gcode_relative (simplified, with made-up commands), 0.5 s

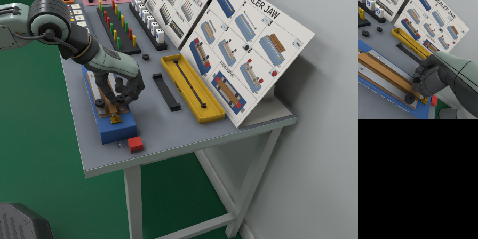R 579 -112 874, 0 1 -100, 99 -12 -1, 15, tips 19 41 148, 31 74 149, 8 75 149, -13 52 67. Base. Camera 375 -690 1361, 42 60 -68, 86 -51 7

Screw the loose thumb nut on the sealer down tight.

G91 G1 X0.5 Y0.7 Z0.1 A-0.1 B0.1 C-28.4 S0.4
M100 (thumb) -0.5 -0.1 1.0
M100 (index) -0.1 1.0 0.2
